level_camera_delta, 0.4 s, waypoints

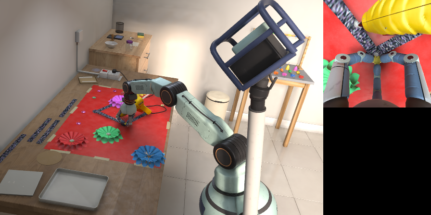R -87 960 1623, -4 100 9, 99 5 -10, 17, tips 0 -17 132, 15 8 132, -14 8 132. Base. Camera 1722, 6 45 89, 99 -13 0

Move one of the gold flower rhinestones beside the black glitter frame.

R500503500500499499497t500501499i498499498m501499499 B500500500
